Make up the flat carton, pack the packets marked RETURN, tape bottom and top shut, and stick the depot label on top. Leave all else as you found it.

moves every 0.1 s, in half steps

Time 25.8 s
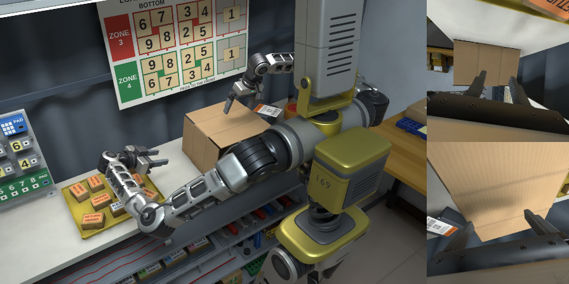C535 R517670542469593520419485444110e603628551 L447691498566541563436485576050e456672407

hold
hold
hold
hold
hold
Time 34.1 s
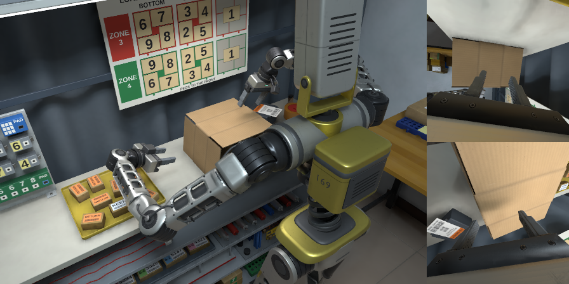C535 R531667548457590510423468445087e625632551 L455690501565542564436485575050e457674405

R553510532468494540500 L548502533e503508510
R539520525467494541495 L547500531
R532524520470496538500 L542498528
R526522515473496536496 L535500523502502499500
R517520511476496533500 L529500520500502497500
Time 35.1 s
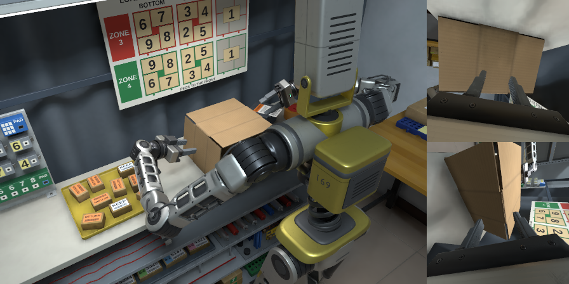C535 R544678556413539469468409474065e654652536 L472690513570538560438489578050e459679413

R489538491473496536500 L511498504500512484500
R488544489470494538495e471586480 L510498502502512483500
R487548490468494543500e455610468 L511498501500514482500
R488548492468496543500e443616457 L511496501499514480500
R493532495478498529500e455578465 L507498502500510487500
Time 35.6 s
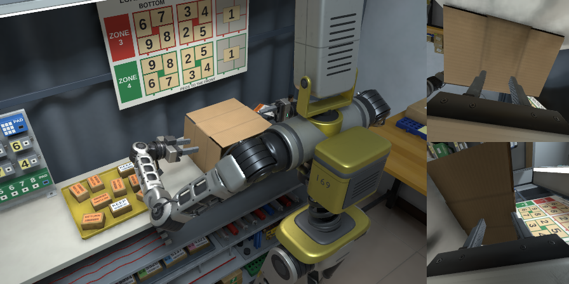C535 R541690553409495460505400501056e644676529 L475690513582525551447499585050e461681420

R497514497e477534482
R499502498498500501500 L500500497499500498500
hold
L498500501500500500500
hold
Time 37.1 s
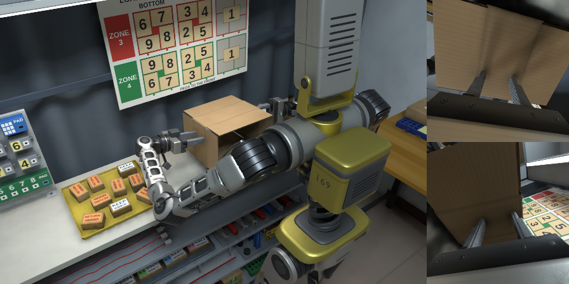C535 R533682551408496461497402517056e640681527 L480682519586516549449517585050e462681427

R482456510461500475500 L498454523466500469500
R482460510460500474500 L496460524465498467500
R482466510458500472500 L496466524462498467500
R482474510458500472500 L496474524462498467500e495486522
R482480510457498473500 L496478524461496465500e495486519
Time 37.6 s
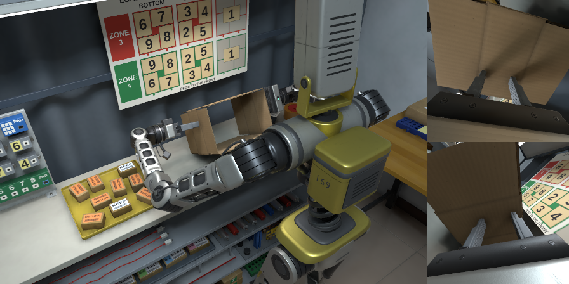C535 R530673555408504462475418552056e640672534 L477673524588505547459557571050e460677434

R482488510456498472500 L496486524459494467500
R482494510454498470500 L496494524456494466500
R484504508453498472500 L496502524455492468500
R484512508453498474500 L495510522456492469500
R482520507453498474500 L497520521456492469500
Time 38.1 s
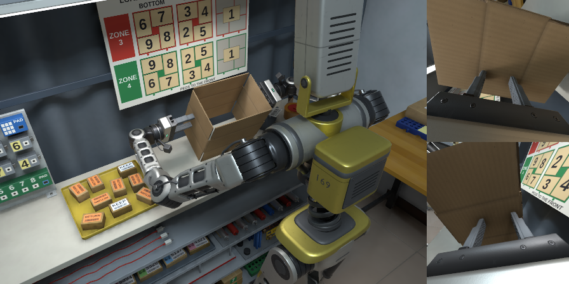C535 R528672560410511457457455578056e635667540 L473672529585498552478589539050e460675437

R485526507454498473500 L497526521454490470500
R485536504454498473500 L498534520454490473500
R485540504457498476500 L498542517458490475500
R487540500469498484500 L502542512470494483500
R493534498484500493500 L502534509485498492500
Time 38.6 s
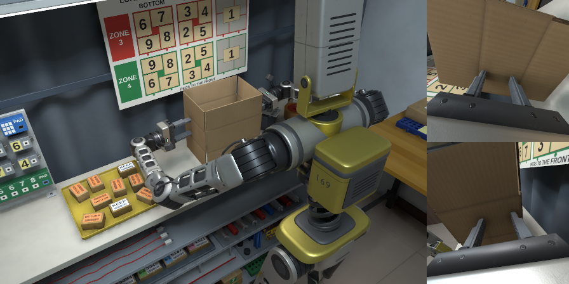C535 R526682562414512451451497587056e627667542 L471682533581500559498600503050e461677437

R507520502495502497500e499518490 L494518499495502497500
R522502510499504498500e511516488 L481500490499504498500
R537474519500504500500 L463474481
R542454522500504500500 L459454479498502501500e476470494
R530462514 L472462485e479476494
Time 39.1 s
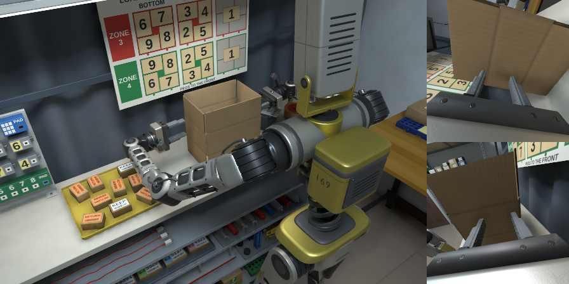C535 R532679566412512454453500588056e631668540 L465679530582500557500600500050e458673438

R512482505 L488484495500502500500
L497496500
R501498502
hold
hold
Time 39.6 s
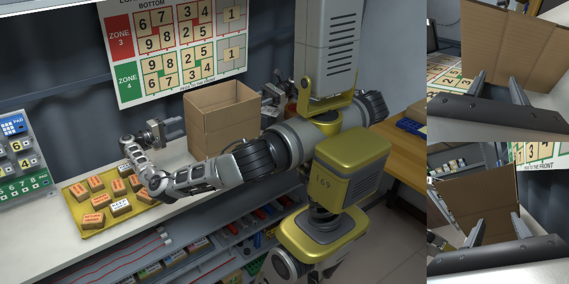C535 R534676566412512454453500588056e633667540 L463677529582500557500600500050e457672438

R498462501 L503456497502502512500
R500424500 L505410493502506524500
R502406499 L506388492503508529500
R500408500 L508392494503508529500
R498408501 L508392494502508530500e474432506
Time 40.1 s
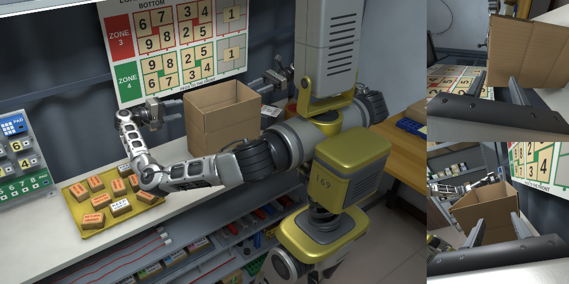C535 R534658567412513454453500589056e634661543 L465655528584515553481598502050e452662437

R500414500 L509392489503508531500
R502446499 L516396484505510537500
L522402479506512545500
R500500500 L529406473504514551500
L531414469504514551500
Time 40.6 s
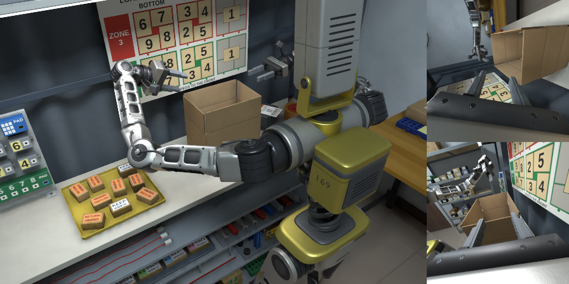C535 R534647566412513454453500588056e634656545 L469628523577545545445583509050e447642441

L522446479503510534500
hold
hold
hold
hold
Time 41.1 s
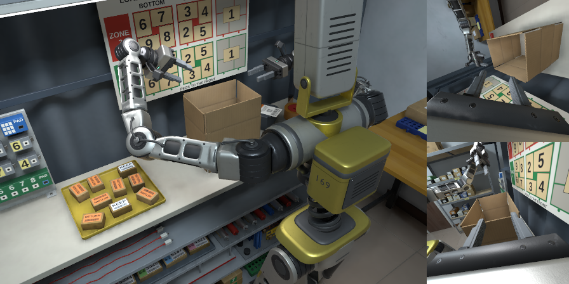C535 R534647566412512454453500588056e634657545 L472621521571556543434574513050e448635443

B500500495
B500500488
L500500500 B500500479
R503500500 L501500502 B500500470
B500500461
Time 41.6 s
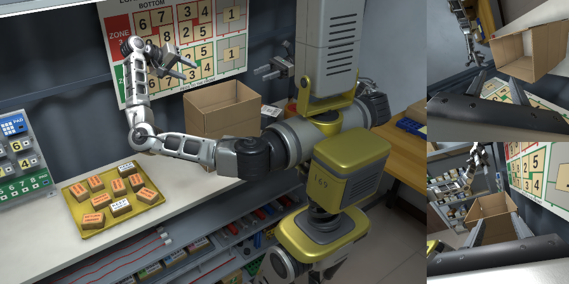C535 R542647568410512459459500591056e640657541 L477621526573556538435574517050e448635450

B500500454
R501500502 B500500447
B500500440
L503500500 B500500434
R502500499 B500500429
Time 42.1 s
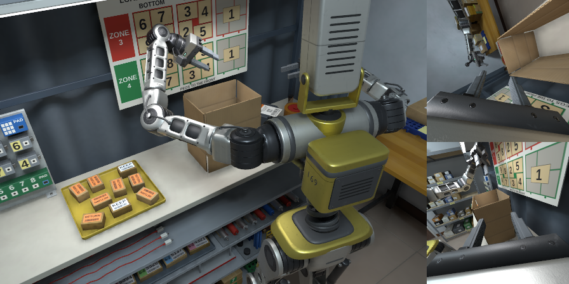C535 R570647572403512479479500598056e660656524 L498621544580556522440574530050e454635476

R502500499 B500500426
B500500422
B500500420
B500500418
B500500418
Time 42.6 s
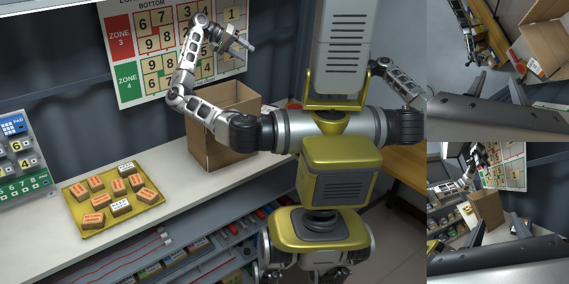C535 R610647567401512508508500600056e682657494 L533621561583556498451574546050e470635509

B500500418
R500500500 B500500420
B500500423
B500500426
B500500430
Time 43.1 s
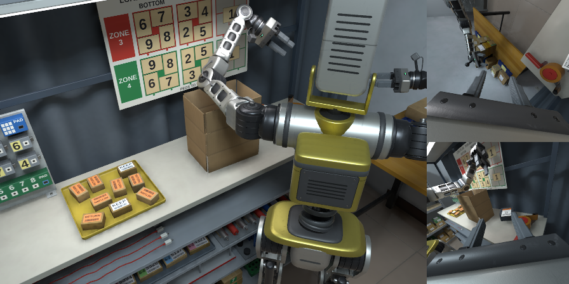C535 R646647550408512537537500593056e694657459 L571621567579556473467574558050e496635535

B500500436
B500500442
B500500448
R498500501 B500500456
L498500501 B500500464
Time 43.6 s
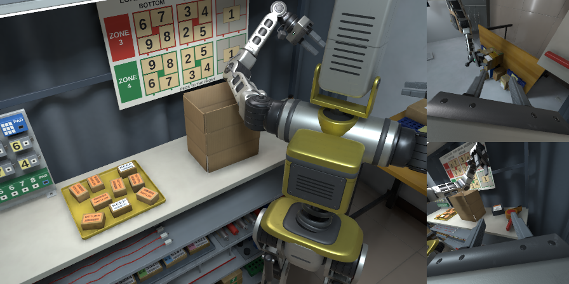C535 R668647531418512556556500583056e696657433 L599621564571556458480574564050e518635549

B500500472
R498500501 B500500480
B500500489
R497500503 L497500500
hold
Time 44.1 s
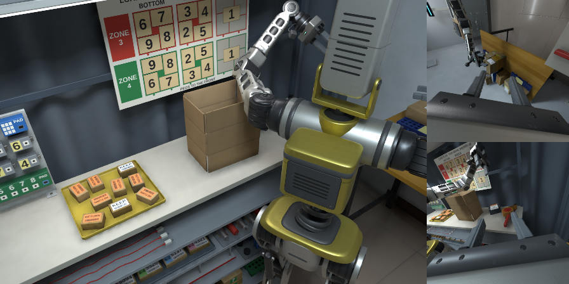C535 R674647525422512561561500579056e695657425 L607621562568556453484574565050e526635553

L498500501
hold
hold
hold
L506550516488478526503
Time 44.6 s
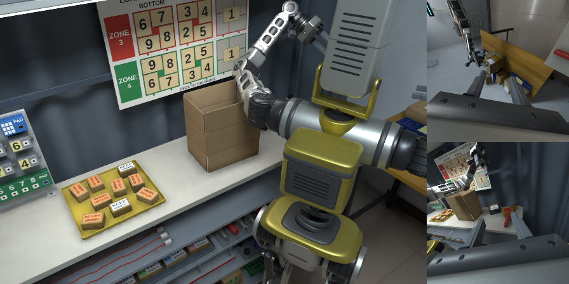C535 R674647526421512561561500579056e695657425 L606622563568557454481574564051e525635552

L511600532477456550506
L512620539475446560500
L509620539478444560504
L508618538483442558500
L506618539488440557503
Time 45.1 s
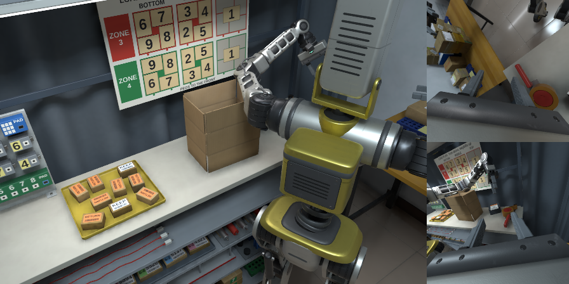C535 R674647526421512561561500579056e695657425 L609654573549582470420556523063e527638552

L504618539494440555500e527504501
L501618538497440552503e535504502
L499616540503440550500e541506499
L499614540510440549504e551516496
L499612540516438547500e560516494
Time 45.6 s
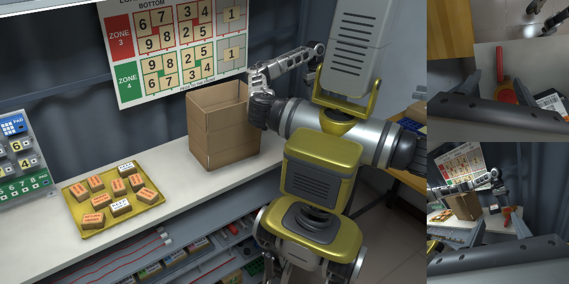C535 R674647525421512561561500579056e695657425 L609686584516598491405512470070e538641552

L498608535517442543500
L496570524512464527500
L498530507506488510500
L498508501501498502500
hold
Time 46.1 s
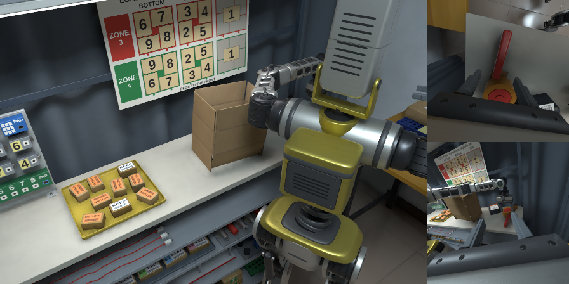C535 R674647525421512561561500579056e695657425 L609698588500600501413500450070e547643551

hold
hold
R498480501 L497536497499502498491
R498460501 L499568496497502500482
R500452503 L498586494498502501500
R498458504 L496580498498502501493
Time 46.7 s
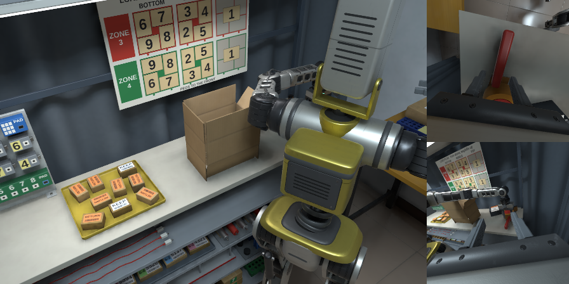C535 R674640525421512561561500579056e696654426 L609709587500600500413500451052e548649550

R498472501 L499562498
L500550497500500500485
L499532498
R498500501 L500514500500500500470
hold
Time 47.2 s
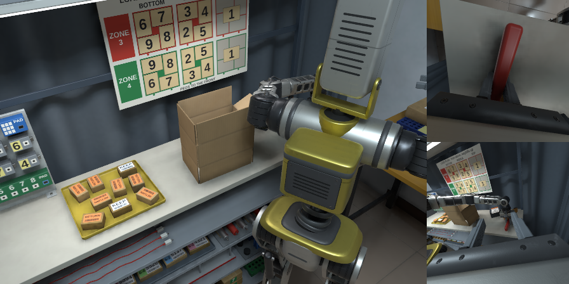C535 R674637526421512561561500579056e696653427 L609719587500600500413500451022e549654548

hold
hold
L500500500
L500492500
L500476500
L500434500
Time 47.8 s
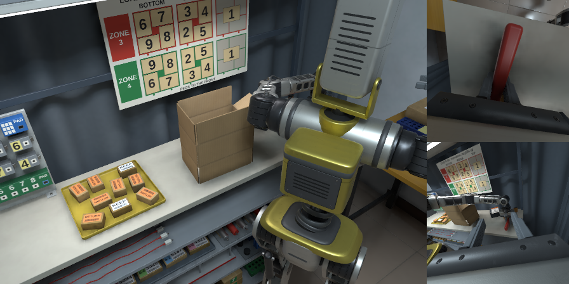C535 R674637526421512561561500579056e696653427 L609716587500600499413500452022e549653548

L497394497e482450515
L497372490e480438517
L493370482e479442512
L495368478e486444509
L494370477e488442505
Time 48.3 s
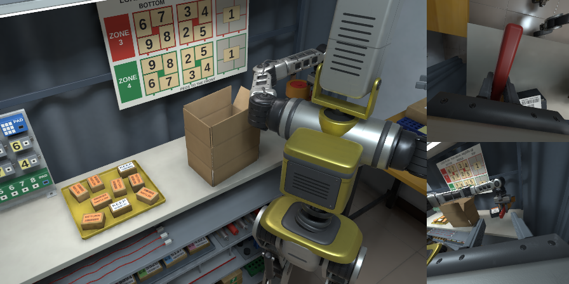C535 R674637526421512561561500579056e696653427 L608683583501600499413500451022e543639552

Re500500500 L494370477e497442503
L494372474e502440499
L489380459e486426496
L485390442e472410492
L478404424e463408487
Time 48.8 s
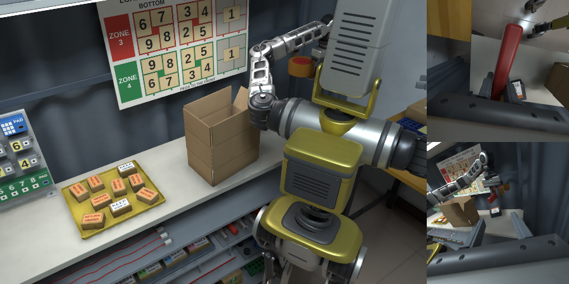C535 R674637526421512561561500579056e696653427 L605652572501600499413500451022e540621551

L476416408e458410481
L475422401e458416475
L476426406e467428473
L484454440e482456481
L493482480e495482491
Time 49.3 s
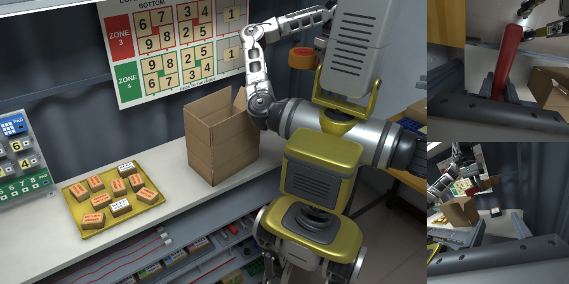C535 R673637525421512561561500579056e696653427 L600636551501600499413500451022e531602546

hold
hold
hold
L500498500504500502500 B500500505
B500500512
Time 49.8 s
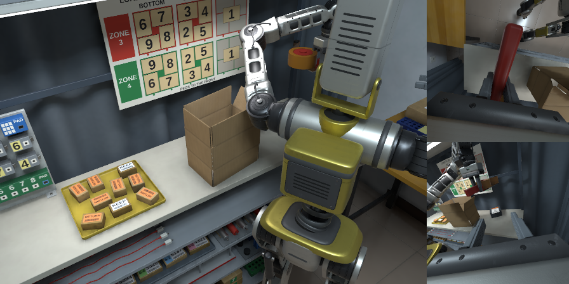C535 R673637527421512560560500580056e696653427 L599636551500600500413500451022e530602546

B500500521
B500500530
R498500501 L497496500 B500500539
B500500547
L497498500 B500500553
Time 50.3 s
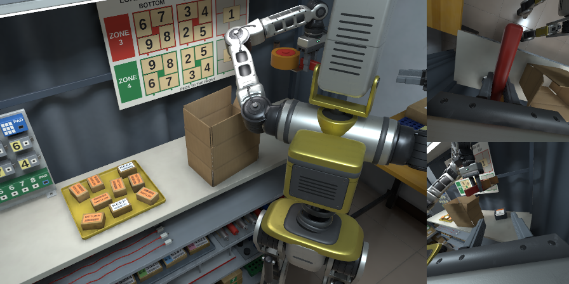C535 R659637540413512548549500587056e697653443 L582636554500600500421500439022e517602540

B500500560
B500500566
R497498500 B500500571
B500500574
B500500578
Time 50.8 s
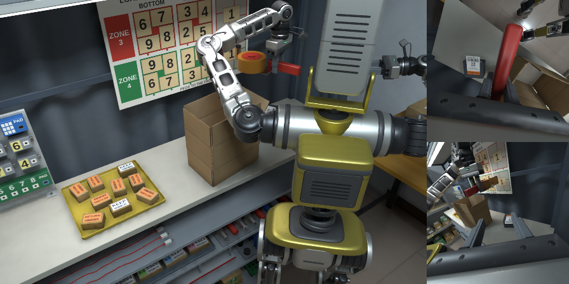C535 R629637559404512524524500597056e691653474 L552636553501600500439500421022e493602522

B500500580
L497496500 B500500582
R500500500 B500500582
B500500581
B500500579
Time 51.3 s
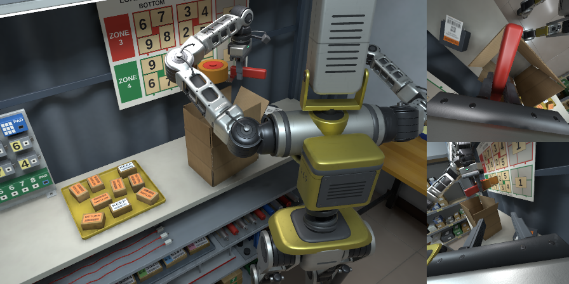C535 R589637571401512494493500600056e674653509 L517636541501600500466500406022e470602494

L502498499 B500500577
B500500573
R502500499 B500500569
B500500563
B500500557
